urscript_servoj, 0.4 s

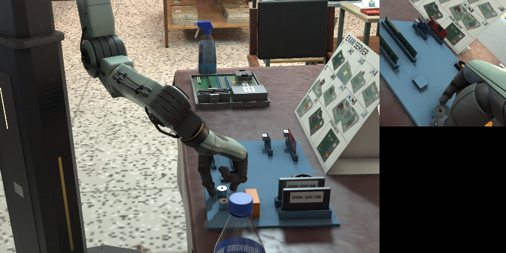R joints 104 11 81 38 -85 -81, 96 -477 800, 2 -1 -100, 91 -40 3, 18, tips 19 31 149, 20 82 150, 8 52 89, -13 49 79. Torso joints 730. Base. Camera -669 -1157 1398, 64 66 -40, 71 -70 -2
servoj([1.8143, 0.1886, 1.4152, 0.6617, -1.4867, -1.4163])
rq_move(216)
set_thumb([0.019, 0.031, 0.149])
set_index([0.020, 0.082, 0.150])
set_middle([0.008, 0.052, 0.089])
set_ring([-0.013, 0.049, 0.079])
set_torso([0.730])
set_base([0.000, 0.000, 0.0000])

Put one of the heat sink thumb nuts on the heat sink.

rq_move(238)
set_thumb([0.020, 0.035, 0.148])
set_index([0.021, 0.074, 0.150])
set_ring([-0.013, 0.049, 0.080])
